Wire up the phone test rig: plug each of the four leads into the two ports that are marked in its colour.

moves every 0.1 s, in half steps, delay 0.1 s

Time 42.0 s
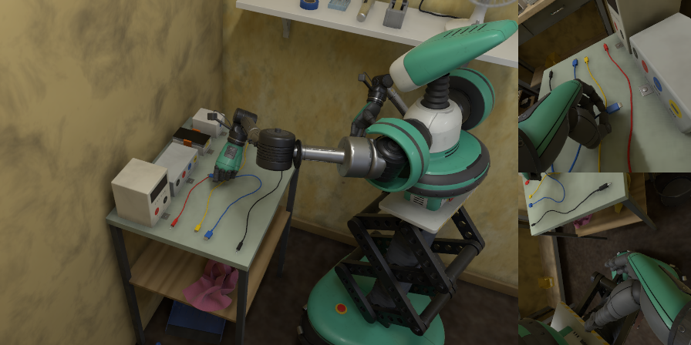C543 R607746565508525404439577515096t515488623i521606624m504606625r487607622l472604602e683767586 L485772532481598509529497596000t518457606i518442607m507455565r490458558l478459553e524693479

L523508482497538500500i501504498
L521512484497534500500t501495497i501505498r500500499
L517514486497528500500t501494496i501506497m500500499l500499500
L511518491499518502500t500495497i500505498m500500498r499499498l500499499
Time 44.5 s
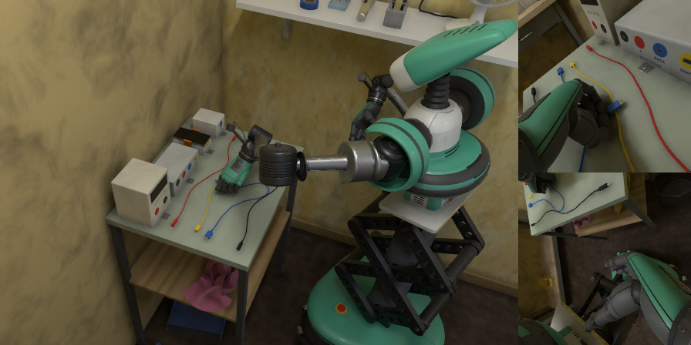C543 R607747565508525404439577515096t515488623i521606624m504606625r487607622l472604602e683767586 L491779528484598512557499582000t518462602i520446602m507457572r490460563l479461557e525696468

L504474498t499512504i497486506r500500502l500500502
L507460495t500506502i499495501r500500501
L509452492t500501501i500500499
L508458494t500499500i500502499
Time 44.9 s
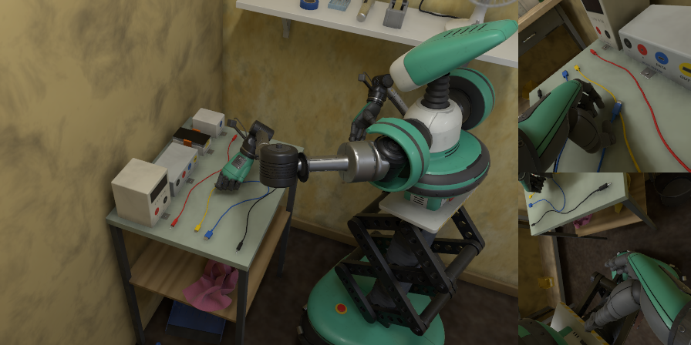C543 R607746565508525404439577515096t515488623i521606624m504606625r487607622l472604602e683767586 L492775527484598512557499582012t517472606i517433609m506457574r490460565l478461559e525695466

L505472497
L503486500i500501500
hold
hold
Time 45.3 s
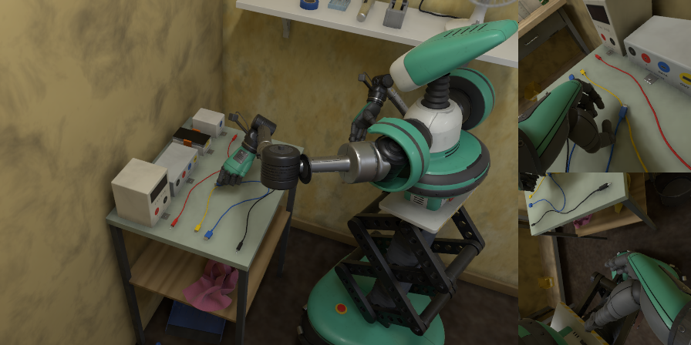C543 R607746565508525404439577515096t515488623i521606624m504606625r487607622l472604602e683767586 L493768527484598512557499582011t517471606i517434608m506457574r490460566l479461559e526693463

L492498504495502493500t500501500i500499500
L482496509490502487500i500499500
L478496513489500483500
L478498513489500483500i500501500
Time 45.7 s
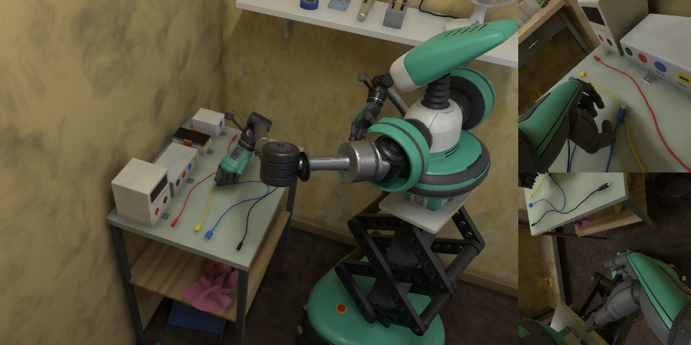C543 R607746565508525404439577515096t515488623i521606624m504606625r487607622l472604602e683767586 L491768528490599508558500581012t517472606i517433608m506457574r490460566l479461559e526693465

Li500501500
L495498503
L500498500500500500500
hold
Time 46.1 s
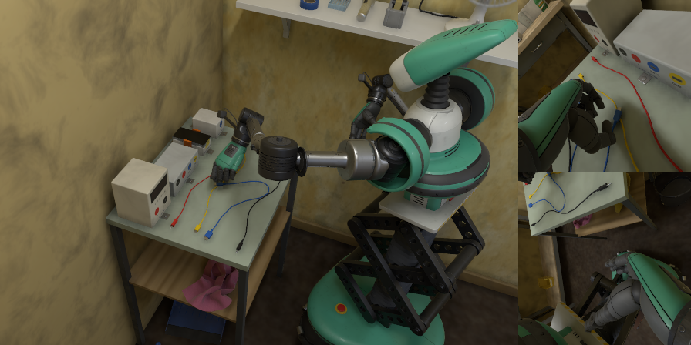C543 R607747565508525404439577515096t515488623i521606624m504606625r487607622l472604602e683767586 L489768529496600504558499581012t517472606i517434608m506457574r490460566l479461559e525692470

hold
L500492500
L501482498
L501468498500498500500
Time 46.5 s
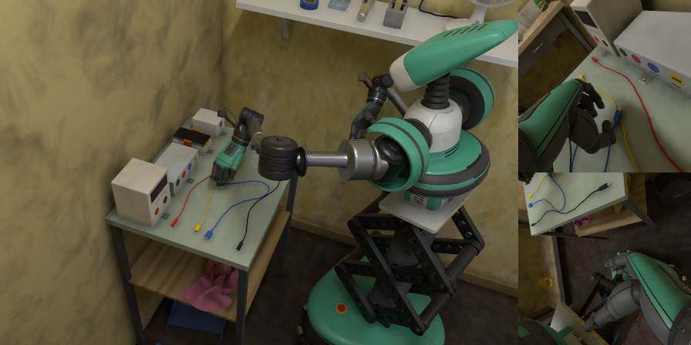C543 R607747565508525404439577515096t515488623i521606624m504606625r487607622l472604602e683767586 L489767529496600504558499581012t517472606i517434608m506457574r490460566l479461559e525692470

L501460498500494500500
L500464500500484500500
L500476503500472500500
L499498504500458500500
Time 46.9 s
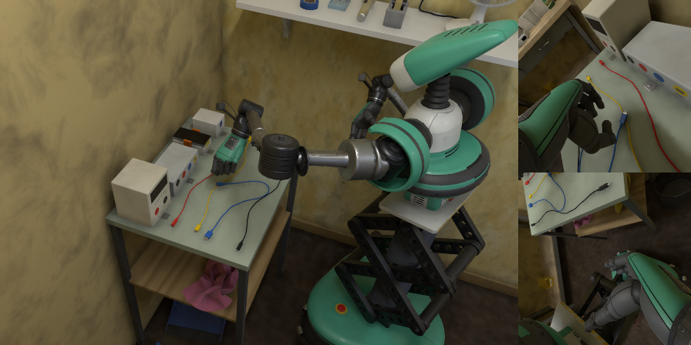C543 R607746565508525404439577515096t515488623i521606624m504606625r487607622l472604602e683767586 L489760529496600504552499586012t517472606i517434608m506457574r490460566l479461559e525690469

L497514503500448500500e494504545
L496524502498442499500e494510550
L497526500497442500500e496514549
L500526500499444502500
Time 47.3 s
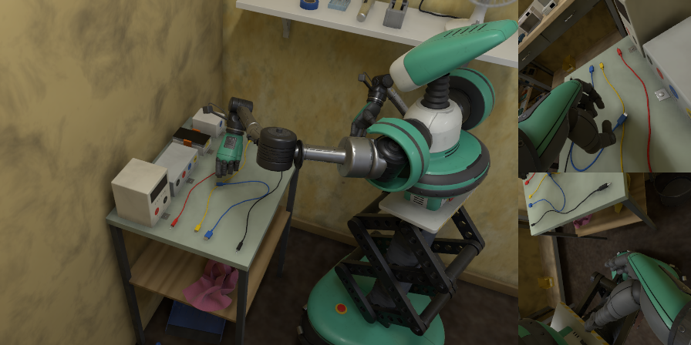C543 R607747565508525404439577515096t515488623i521606624m504606625r487607622l472604602e683767586 L488763529495600501517500599012t517472606i517434608m506457574r490460566l479461559e524691477

L500524500500450500500
L500518500500462500500
L500512500500474500500
hold
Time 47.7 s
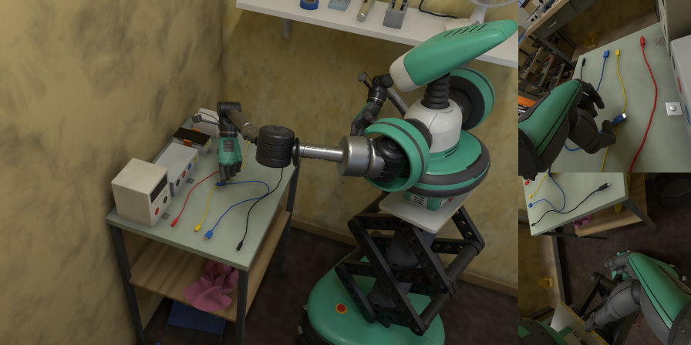C543 R607747565508525404439577515096t515488623i521606624m504606625r487607622l472604602e683767586 L488767529495600498485501599012t517472606i517434608m506457574r490460566l479461559e524695484

hold
hold
L498510499
L498524499
L497536500502500501500
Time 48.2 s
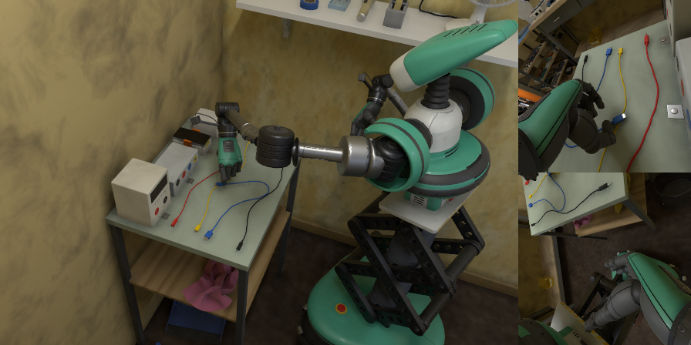C543 R607746565508525404439577515096t515488623i521606624m504606625r487607622l472604602e683767586 L488768529495600498482501598012t517472606i517434608m506457574r490460566l479461559e524696485

L497542500
L498540499
L498530499
L500520500
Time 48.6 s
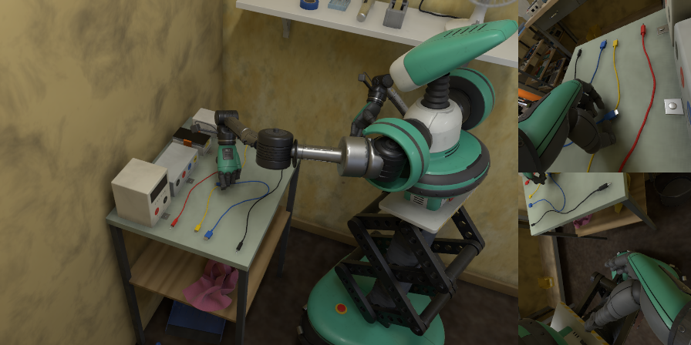C543 R607747565508525404439577515096t515488623i521606624m504606625r487607622l472604602e683767586 L487776529495600499482500598012t517472606i517434608m506457574r490460566l479461559e524699487

L500514500
hold
hold
hold
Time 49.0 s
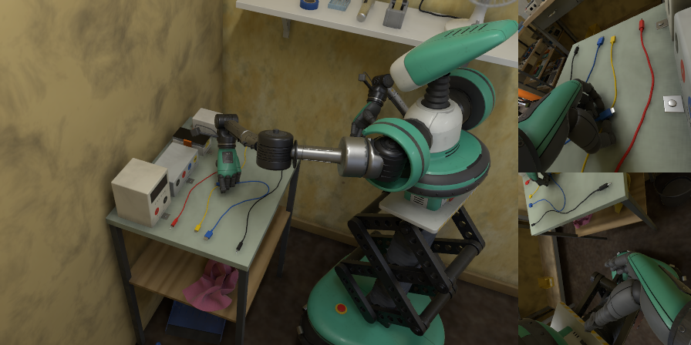C543 R607746565508525404438577515096t515488623i521606624m504606625r487607622l472604602e683767586 L487779529494600499482500598012t517472606i518434607m506457574r490460566l479461559e524700488

Lt500497500i500502500
Lt500495500i500504500
hold
Li500504501
Li500504501
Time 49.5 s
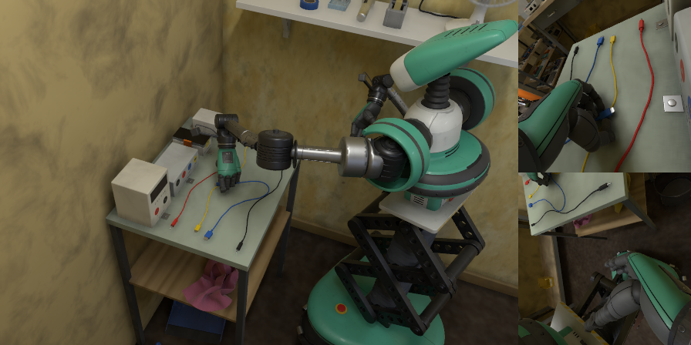C543 R607747565508525404439577515096t515488623i521606624m504606625r487607622l472604602e683767586 L487779529494600499482500598007t517469606i518436607m506457574r490460566l479461559e524700488

Li500504500
Lt500498500i500505500
Lt500497500
Li500505500
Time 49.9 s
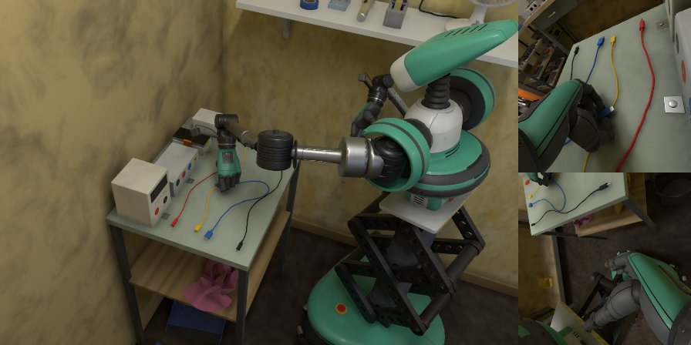C543 R607746565508525404438577515096t515488623i521606624m504606625r487607622l472604602e683767586 L487779529494600499482500598003t517467606i518439607m506457574r490460566l479461559e524700487

Lt500497500i500502500
Lt500500499
Lt501497498i501504498m501500497r500500497l500499498
Ll501500497
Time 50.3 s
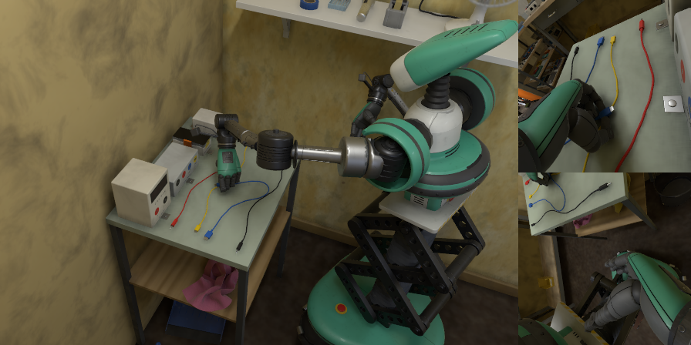C543 R607746565508525404438577515096t515488623i521606624m504606625r487607622l472604602e683767586 L487779529494600499482500598002t517466606i518440607m506457574r490460566l479461559e524700488

Lm500500497r500500497l501499497
Lm500500497r500500497l501499498
Lm500500497r500500497l500500498
Lm500500497l500500498
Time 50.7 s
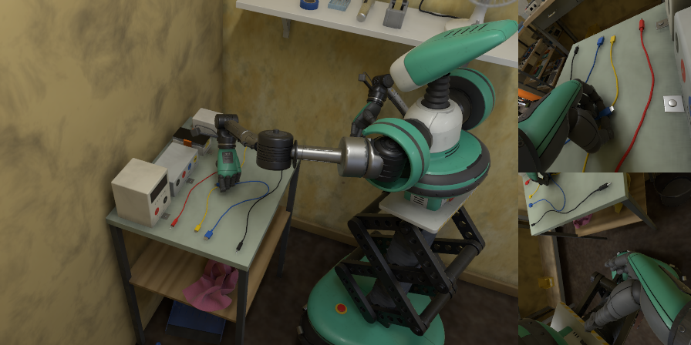C543 R607746565508525404439577515096t515488623i521606624m504606625r487607622l472604602e683767586 L487779529494600499482500598001t518465605i519441607m506457570r490460562l479460556e524701488

Lm500500497r500500497l500500498
L499500502
L499496502
L500490500m500499498r500499499l500499499
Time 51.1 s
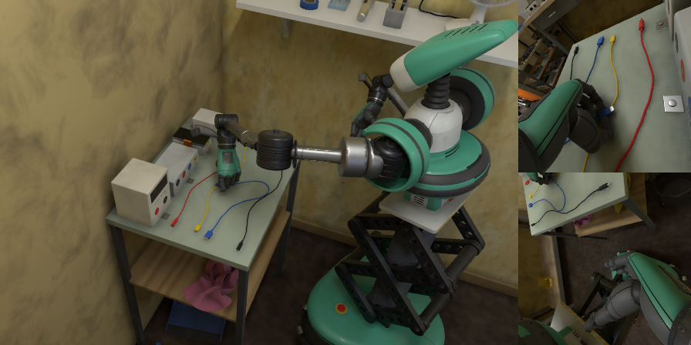C543 R607746565508525404439577515096t515488623i521606624m504606625r487607622l472604602e683767586 L487779529494600499482500598001t518465605i519441607m506457566r490460559l479460553e524701488

L501482498
L501474498500504500500
L503468500500510500500r500499499
L503462500500522500500
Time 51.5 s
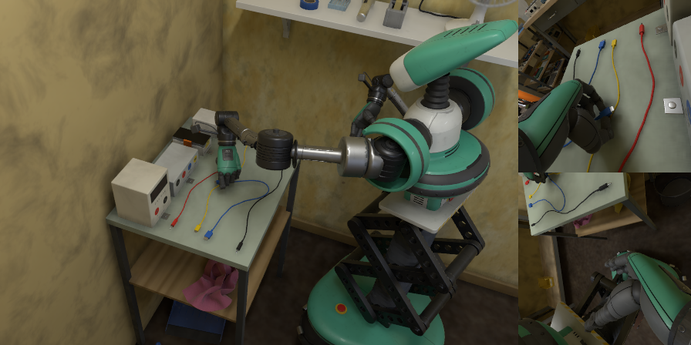C543 R607746565508525404439577515096t515488623i521606624m504606625r487607622l472604602e683767586 L487775529494600499484500599002t518465606i519441607m506456565r490459558l478459553e523699486

L504458498500536500500
L507458495500546500500
L511464493500552500500
L509484495500548500500
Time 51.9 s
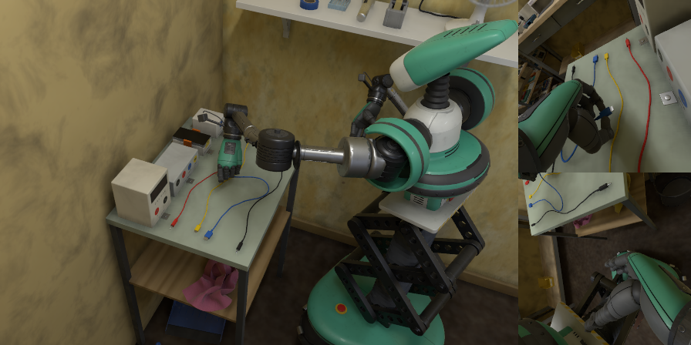C543 R607746565508525404439577515096t515488623i521606624m504606625r487607622l472604602e683767586 L488767529494600501510499599002t518466606i519441607m506456564r490458557l478459553e523695481

L505504497500538500500
L498516499500524500500
L497516500500512500500
L497510500
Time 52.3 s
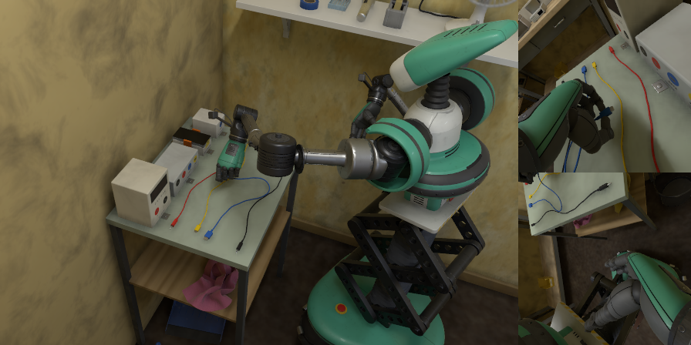C543 R607747565508525404439577515096t515488623i521606624m504606625r487607622l472604602e683767586 L489768528495600503534499594002t518466606i519441607m506456564r490458557l478459553e524693474

hold
hold
hold
L489500504e499494510
L475500511
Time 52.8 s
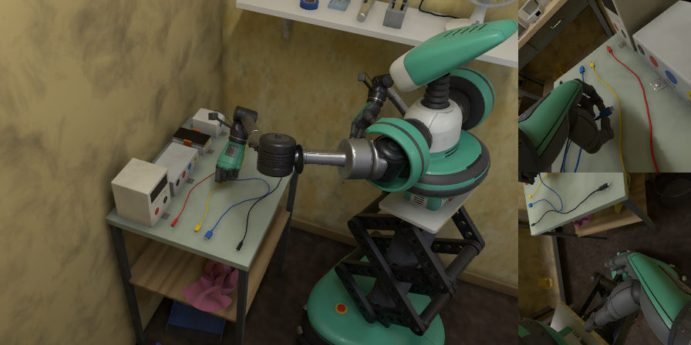C543 R607746565508525404439577515096t515488623i521606624m504606625r487607622l472604602e683767586 L489768528495600503534499594002t518466606i519441607m506456564r490458557l478459553e524694474

L459498518499502502500
L448498522499504502500
L441498524
L441500524500504500500
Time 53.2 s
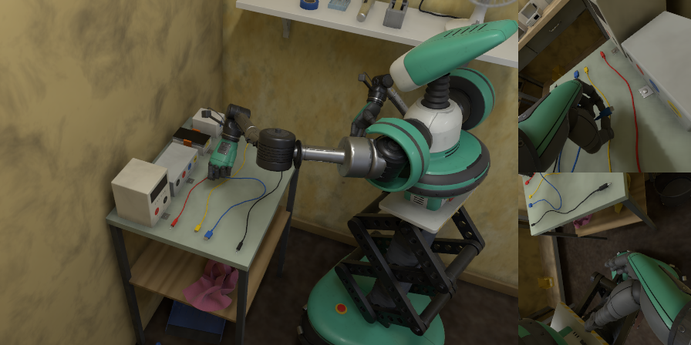C543 R607747565508525404439577515096t515488623i521606624m504606625r487607622l472604602e683767586 L481769531495600502535500594002t518466606i519441607m506456564r490458557l478459553e524693480

L442498522
L446498520
L459498515500502503500
L473500511
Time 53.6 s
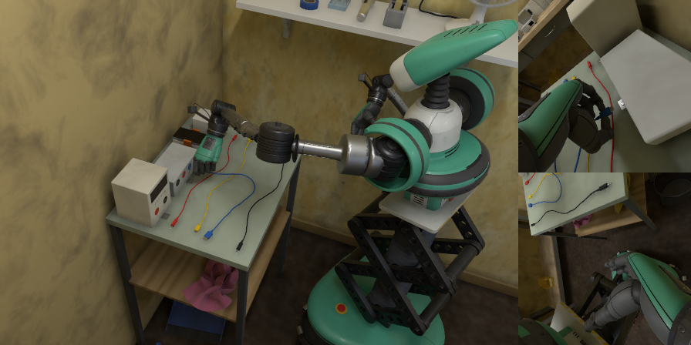C543 R607747565508525404439577515096t515488623i521606624m504606625r487607622l472604602e683767586 L469769536495600502537500593002t518466606i519441607m506456564r490458557l478459553e524695490

L485500506
L492498504
hold
L497498500
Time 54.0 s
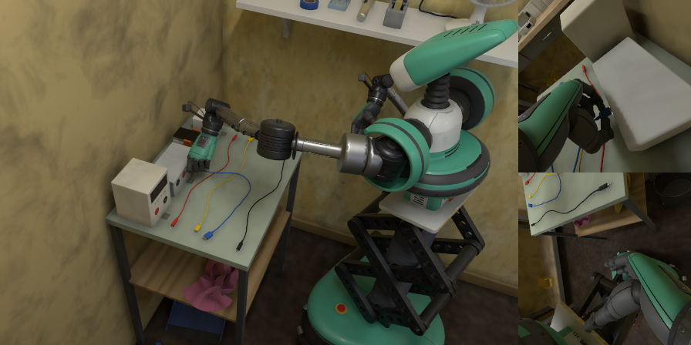C543 R607746565508525404439577515096t515488623i521606624m504606625r487607622l472604602e683767586 L466769538494600502538500593002t517466606i519441607m506456564r490458557l478459553e524696493

hold
hold
hold
Lt501493497i501507497m500500501r499500501
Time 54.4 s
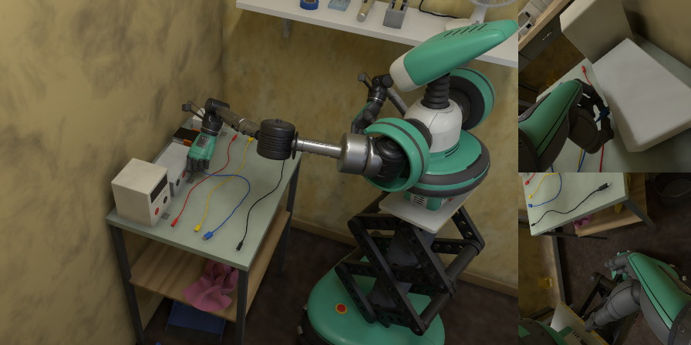C543 R607747565508525404439577515096t515488623i521606624m504606625r487607622l472604602e683767586 L465769538494600502538500593002t518466606i519441607m506456564r490458557l478459553e524696493

L499500502t501487494i502512494
L491500505t502484491i503515492m500499500r500499500
L484498507m500499499r500499498l500500499
Lt502484491m500499498l500499499
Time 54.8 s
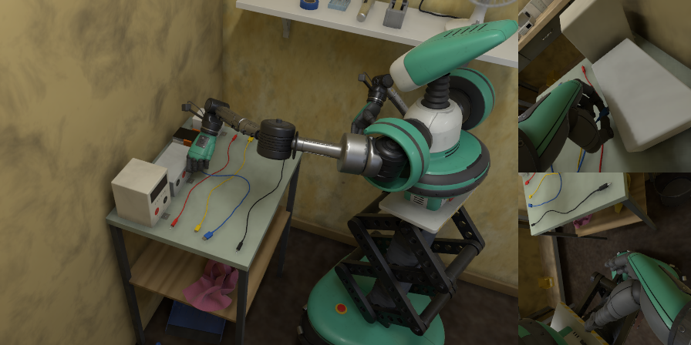C543 R607746565508525404439577515096t515488623i521606624m504606625r487607622l472604602e683767586 L465769538494600502537500593000t517464605i518442607m506456565r490458558l478459553e524696494

Lt502485492i503515491
Lr500499499
hold
Lt503487493i503514491l500500499
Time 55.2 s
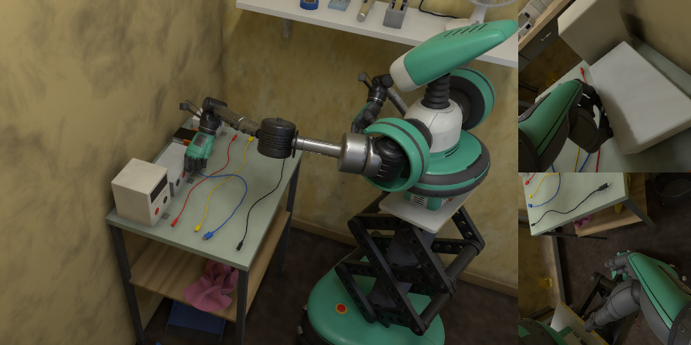C543 R607746565508525404439577515096t515488623i521606624m504606625r487607622l472604602e683767586 L463768539494600502538500593000t517464605i519442607m506455563r490457556l478458551e525697496

Lt501494497i501507496l500500499
Lt500501500i501500500r500501500l500500501
Li500499500l500500501
Lt500501500i500498500
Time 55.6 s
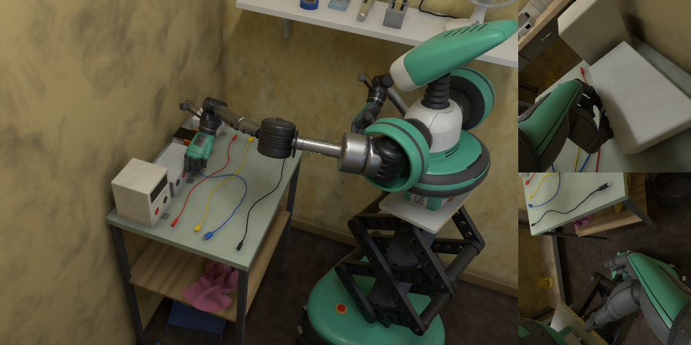C543 R607746565508525404439577515096t515488623i521606624m504606625r487607622l472604602e683767586 L463768539494600502538500593001t517465605i519442608m506455563r490457556l478458551e525697496

Lt500502500i499498499
Lt500504500i500497500
Lt500504500i500497500
Lt500502500m500501502r500501502l501500501
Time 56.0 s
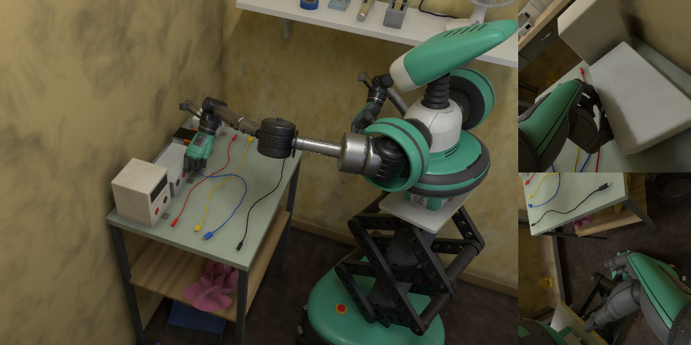C543 R607747565508525404439577515096t515488623i521606624m504606625r487607622l472604602e683767586 L463768539494600502538500593005t517467605i518439607m506455563r490458556l477458552e525697496

Li499498500m500501505r500501504l501502503
Lt501500501m500500506l501502505
Lm500500506r500501506
L504500498500498503500t501501501m500500506l500500503
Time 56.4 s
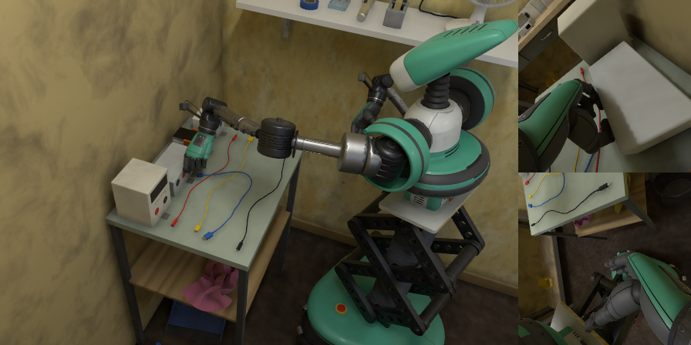C543 R607747565508525404439577515096t515488623i521606624m504606625r487607622l472604602e683767586 L463768539494600502538500593008t517469606i518436608m506456568r490459560l478460555e525697496

L512502495504490511500m500501505r500501505l500500502
L523506488507482519500r500500502l500500502
L528506485508480525500r500500502
L527506486508482522500
